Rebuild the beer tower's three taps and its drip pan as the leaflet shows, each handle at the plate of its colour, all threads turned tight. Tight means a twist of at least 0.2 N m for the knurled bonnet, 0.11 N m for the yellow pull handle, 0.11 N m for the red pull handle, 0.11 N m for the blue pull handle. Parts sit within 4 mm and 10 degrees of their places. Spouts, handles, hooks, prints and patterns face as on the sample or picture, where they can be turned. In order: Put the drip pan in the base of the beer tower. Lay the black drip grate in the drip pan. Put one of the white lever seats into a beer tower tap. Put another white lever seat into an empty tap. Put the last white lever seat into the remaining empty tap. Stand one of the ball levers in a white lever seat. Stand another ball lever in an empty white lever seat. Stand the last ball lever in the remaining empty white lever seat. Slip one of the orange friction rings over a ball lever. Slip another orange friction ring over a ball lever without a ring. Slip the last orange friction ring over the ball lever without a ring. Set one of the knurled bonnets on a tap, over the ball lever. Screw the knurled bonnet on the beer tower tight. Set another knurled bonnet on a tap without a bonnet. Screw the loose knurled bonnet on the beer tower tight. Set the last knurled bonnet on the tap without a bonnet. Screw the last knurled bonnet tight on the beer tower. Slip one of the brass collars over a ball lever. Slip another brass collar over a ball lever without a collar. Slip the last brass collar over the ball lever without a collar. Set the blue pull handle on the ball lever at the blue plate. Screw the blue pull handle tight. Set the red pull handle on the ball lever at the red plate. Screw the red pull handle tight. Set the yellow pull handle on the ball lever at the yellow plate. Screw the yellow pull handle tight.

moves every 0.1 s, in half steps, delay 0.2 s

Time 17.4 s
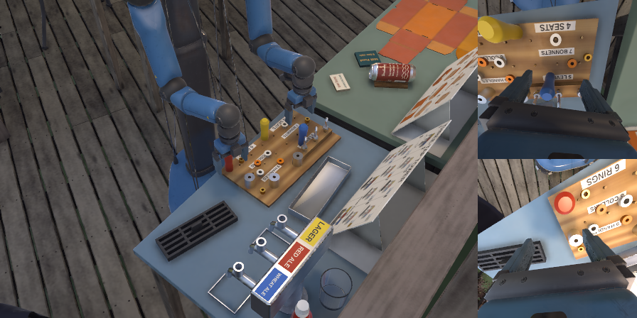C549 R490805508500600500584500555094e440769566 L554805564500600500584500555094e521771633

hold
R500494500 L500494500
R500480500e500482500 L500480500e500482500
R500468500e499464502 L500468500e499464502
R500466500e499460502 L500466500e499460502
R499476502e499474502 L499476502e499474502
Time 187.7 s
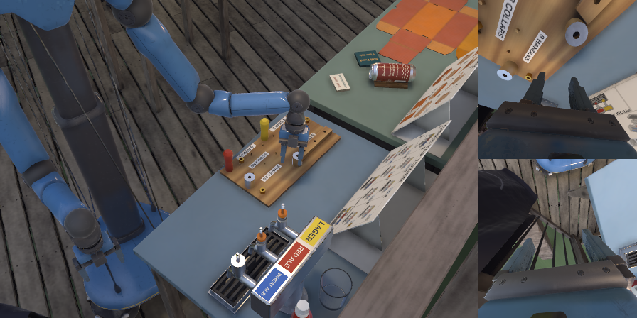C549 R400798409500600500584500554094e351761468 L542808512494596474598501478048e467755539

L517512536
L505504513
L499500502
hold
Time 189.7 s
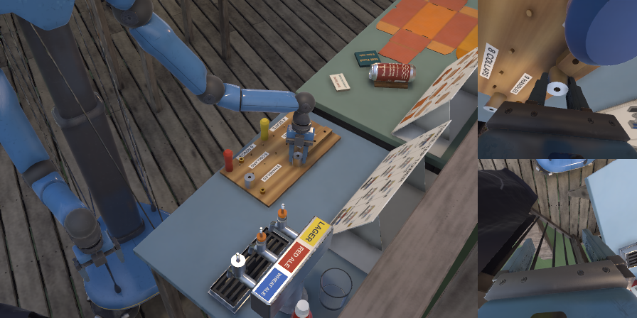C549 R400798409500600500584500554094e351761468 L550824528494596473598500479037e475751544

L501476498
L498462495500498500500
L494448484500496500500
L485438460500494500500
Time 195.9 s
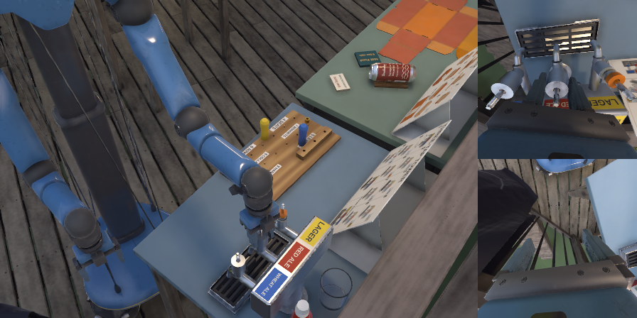C549 R400798409500600500584500554094e351761468 L513777417503600495584500555043e467731486

L499496502501390498500
L497498501500390500500
L500500500500390500500
L500500500500390500500
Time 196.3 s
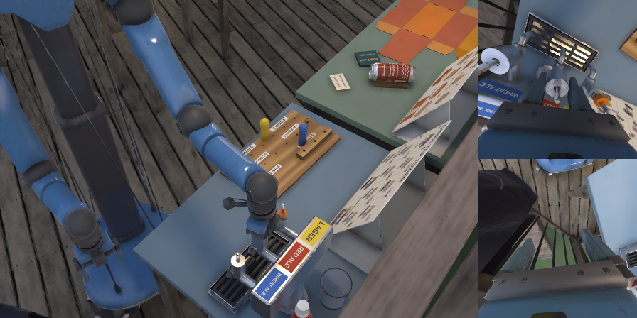C549 R401798409500600500584500554094e351761468 L513777417500600500542500591043e468727483

L501500498500388500500
L500500500500390500500
L500498500501390498500
L499498502501390498500
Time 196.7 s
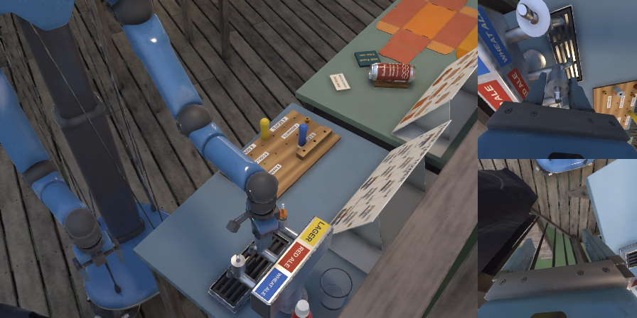C549 R400798409500600500584500554094e351761468 L513777417500600500451500587043e468727483

L499498502500390500500
L500500500500388500500
L500500500500388500500
L500500500500416500460
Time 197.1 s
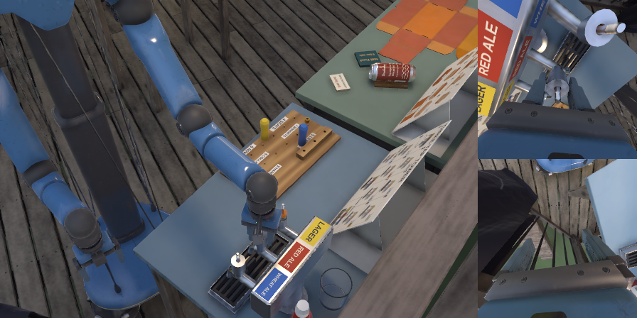C549 R400798409500600500584500554094e351761468 L513777418500600500403500522043e468727483

L500500500500460500460
L500498500500490500460
hold
L501498503501500498490
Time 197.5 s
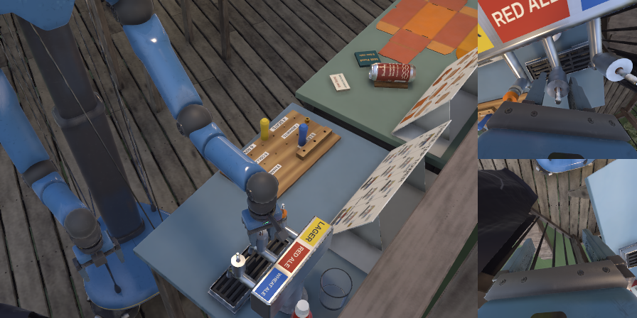C549 R400798409500600500584500554094e351761468 L513777417500600500407500463043e468727483

L499498502501500498490
L500498500500528500490
L499498502500574500500
L501498503500606500500
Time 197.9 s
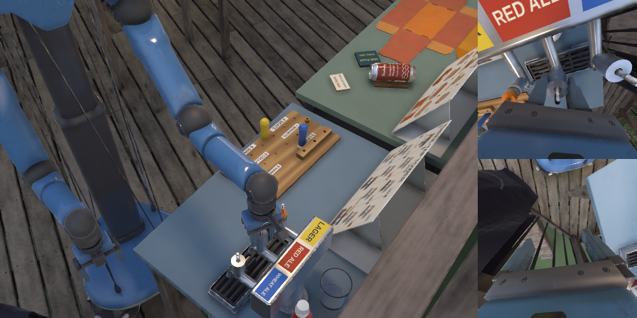C549 R400798409500600500584500554094e351761468 L512777417500600500406500465037e468727483

L502498501500618500500
L502498501500620500500
L502498501498620499500
L502498501499618502500
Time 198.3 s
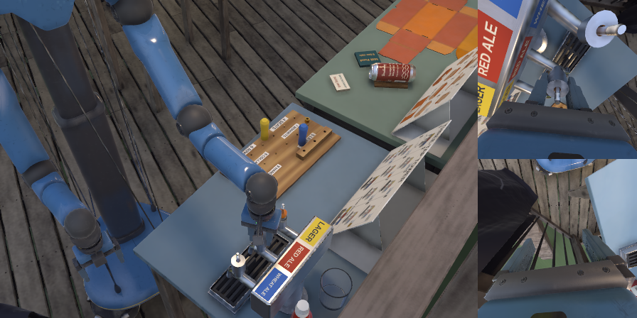C549 R400798409500600500584500554094e351761468 L512777417500600500409500542037e468727483

L502498501499618502500
L502498501499618502500
L502498501499618502500
L502498501499618502500
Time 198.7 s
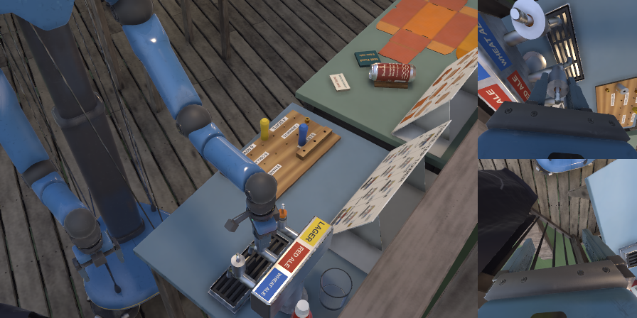C549 R400798409500600500584500554094e351761468 L512777417500600500477500597037e468727483

L502498501499618502500
L502498501499620502500
L502498501499620502500
L502498501499618502500
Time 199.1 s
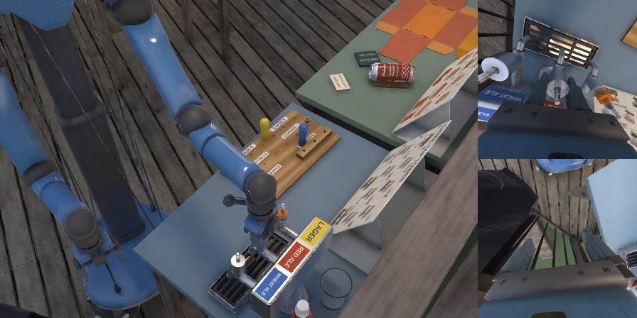C549 R400798409500600500584500554094e351761468 L512777417501600500562500579037e468728483

L502498501499618502500
L500498500501618503500
L500498500501618503500
L500498500499620502500
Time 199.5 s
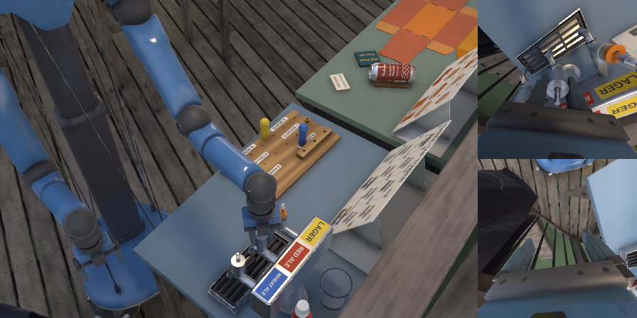C549 R400798409500600500584500554094e351761468 L512777417501600500599499512037e468728484

L500498500500618500500
L500498500500618500500
L500498500502618501500
L500498500502618501500
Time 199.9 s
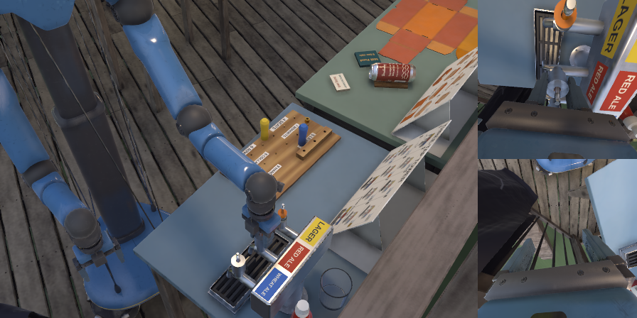C549 R400798409500600500584500554094e351761468 L513778417500600500563499422037e468728484

L500498500500618500500
L500498500500620500500
L500498500502620501500
L499498502500592500500
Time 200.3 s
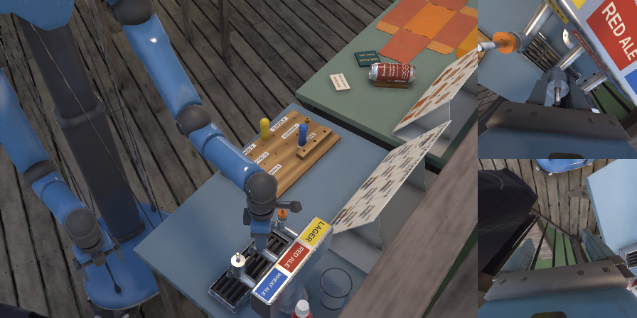C549 R400798409500600500584500554094e351761468 L513778417500600500489500401037e468728483

L499498502500544500500
hold
hold
hold
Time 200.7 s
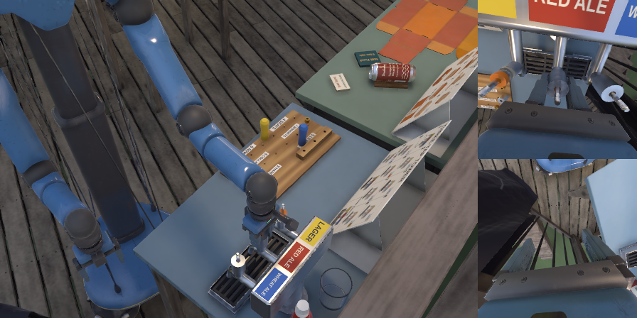C549 R400798409500600500584500554094e351761468 L513778417500600500431500427037e468728483

hold
L501496503
hold
hold
L501496503500500500510
L501496503500500500507
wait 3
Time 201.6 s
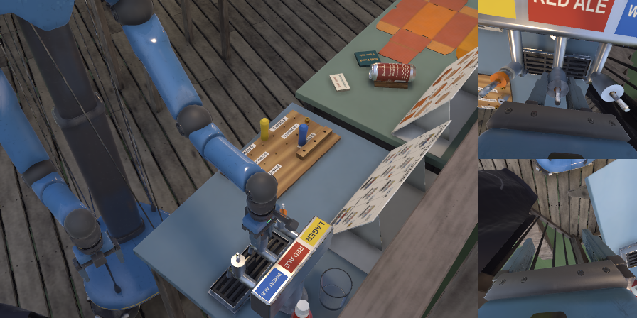C549 R400798409500600500584500554094e351761468 L513778417500600500431500428037e468728484

hold
L498500499502472501500
L498500499502424501500
L500500500500394500500
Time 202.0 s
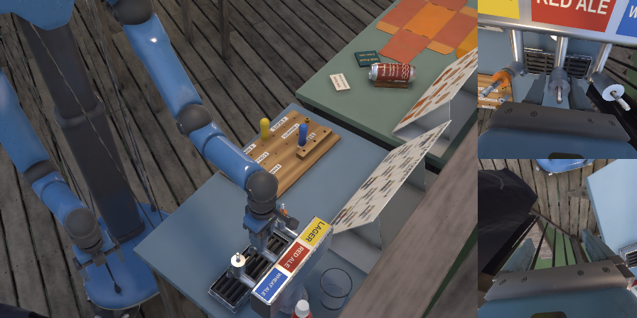C549 R401798409500600500584500554094e351761468 L513777418500600500431500427044e468728484

L499498502500384500500
L499498502500382500500
L499500502501382498500
L500500500501382498500
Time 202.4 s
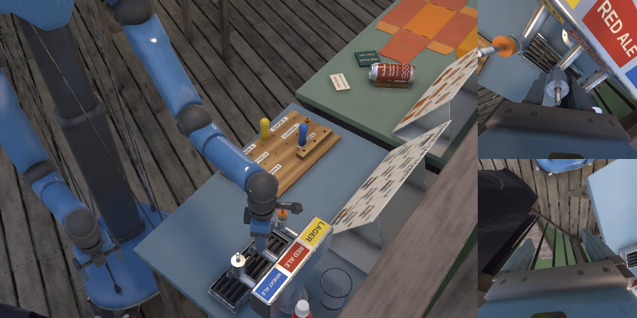C549 R400798409500600500584500554094e351761468 L513777418500600500495500400044e468727483

L500500500500382500500
L500498500500380500500
L500498500500380500500
L500498500500382500500
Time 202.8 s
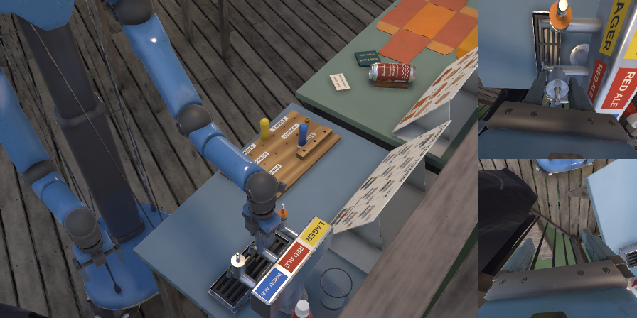C549 R400798409500600500584500554094e351761468 L513777418500600500575500434044e468728483

L499500502500382500500
L499500502500382500500
L500500500500382500500
L500498500500382500500
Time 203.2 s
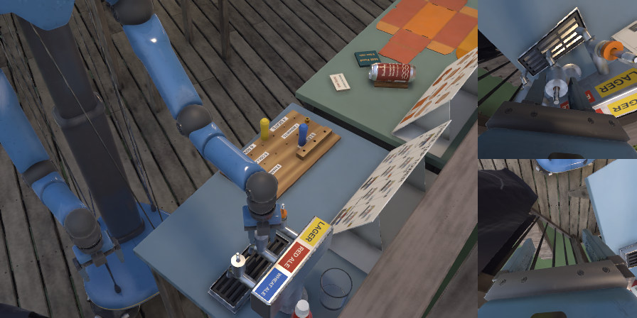C549 R400798409500600500584500554094e351761468 L513777418500600500600500507044e468728483

L500498500500382500500
L500500500500382500500
L499500502500382500500
L499500502500382500500
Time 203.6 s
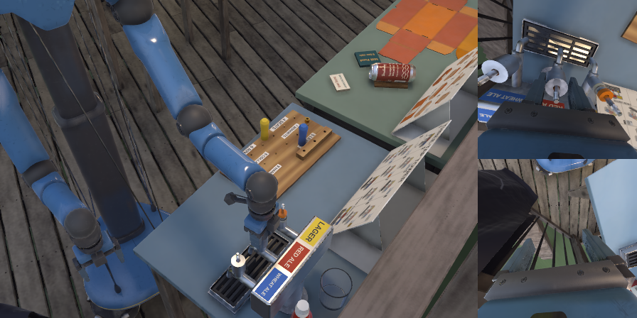C549 R400798409500600500584500554094e351761468 L513777418500600500547500588044e468728483

L500500500500382500500
L500498500500380500500
L500498500500382500500
L500500500500382500500
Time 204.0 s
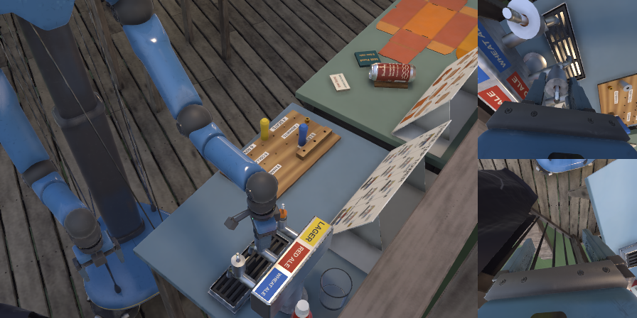C549 R400798409500600500584500554094e351761468 L513777418500600500471500596044e468727483

L498500499500382500500
L497498501500382500500
L499498502500382500500
L500500500500408500460
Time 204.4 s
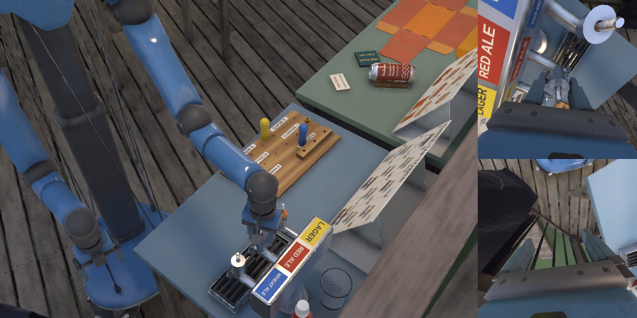C549 R400798409500600500584500554094e351761468 L513777418500600500403500526044e468727483

L500500500500456500460
L500498500500488500460
hold
L502500501501500498490
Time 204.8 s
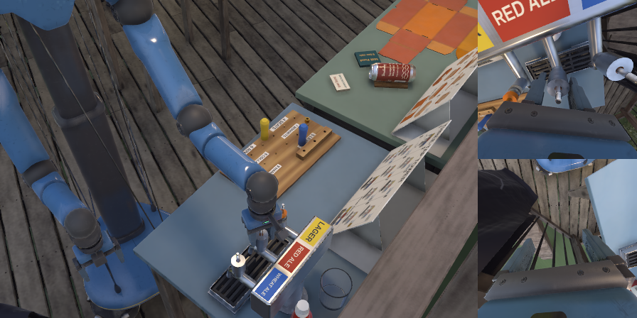C549 R400798409500600500584500554094e351761468 L513777418500600500407499463043e468728484

L502500501501502498490
L502500501500528500490
L502500501500574500500
L502500501500608500500
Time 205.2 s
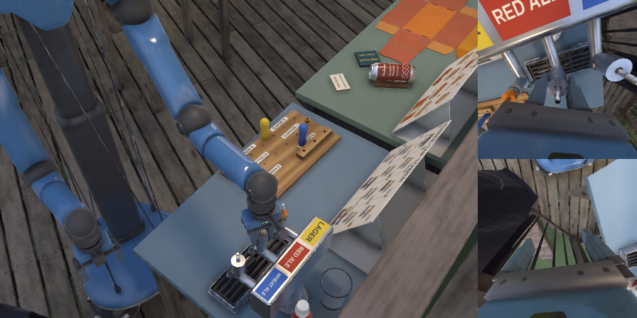C549 R400798409500600500584500554094e351761468 L512777418500600500407499463038e468728483

L502500501500618500500
L502500501500618500500
L502500501500618500500
L500500500498620499500
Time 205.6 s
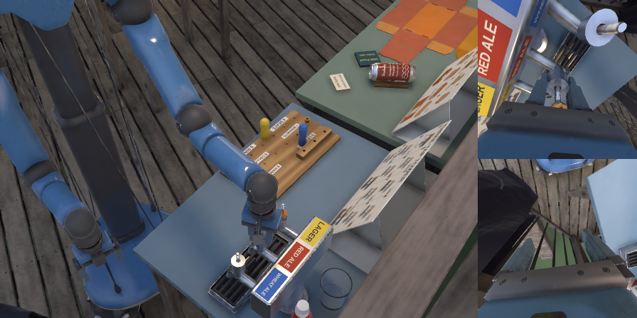C549 R400798409500600500584500554094e351761468 L512777418500600500405500532038e468727483

L499500502498618499500
L499500502500618500500
L499500502499618502500
L499500502499618502500
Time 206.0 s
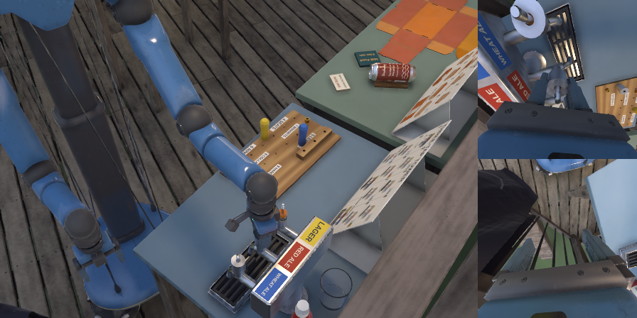C549 R401798409500600500584500554094e351761468 L513777417500600500477500597038e468727483

L499500502499620502500
L499498502499620502500
L501498503499618502500
L500498504499618502500
